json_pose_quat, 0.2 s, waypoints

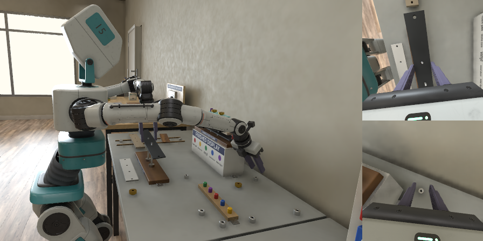R 757 -372 64, 61 10 -79, 17 -99 0, 45. L 349 -37 142, 10 8 -99, 99 -10 9, 55. Base. Camera -3 -1174 477, 41 89 -20, 91 -41 4
{"right": {"position": [0.757, -0.372, 0.064], "rotation": [0.027, -0.942, -0.081, -0.324], "gripper": 0.045}, "left": {"position": [0.349, -0.037, 0.142], "rotation": [0.004, 0.738, 0.672, 0.063], "gripper": 0.055}, "base": [0.000, 0.000, 0.000]}

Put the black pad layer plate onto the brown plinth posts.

{"left": {"position": [0.349, -0.038, 0.131], "rotation": [0.002, 0.739, 0.673, 0.029], "gripper": 0.045}}
